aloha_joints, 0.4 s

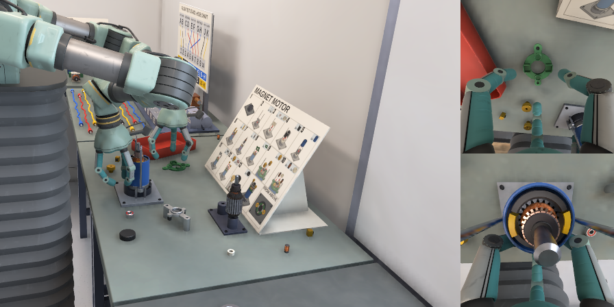R joints 79 19 -115 132 -158 101 30, 331 -71 850, 19 -3 -98, -51 -86 -7, 30, tips 0 -23 146, 20 12 147, -20 11 147. L joints 74 22 -93 89 -135 97 -13, 507 84 851, 0 0 -100, 62 -78 0, 78, tips 0 47 146, 41 -23 147, -41 -24 146. Torso joints 418. Base. Camera 136 -1222 1378, 37 86 -36, 93 -37 8
[1.284, 0.389, -1.621, 1.552, -2.351, 1.689, -0.219, 0.55, 0.000, 0.047, 0.146, 0.041, -0.023, 0.147, -0.041, -0.024, 0.146, 1.374, 0.336, -2.008, 2.299, -2.753, 1.760, 0.518, 0.21, 0.000, -0.023, 0.146, 0.020, 0.012, 0.147, -0.020, 0.011, 0.147, 0.418, 0.000, 0.000, 0.000]

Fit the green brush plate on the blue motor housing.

[1.258, 0.382, -1.626, 1.532, -2.362, 1.666, -0.217, 0.55, 0.000, 0.047, 0.146, 0.041, -0.024, 0.146, -0.041, -0.024, 0.146, 1.377, 0.333, -2.006, 2.314, -2.755, 1.771, 0.527, 0.21, 0.000, -0.022, 0.147, 0.020, 0.011, 0.147, -0.021, 0.011, 0.147, 0.418, 0.000, 0.000, 0.000]
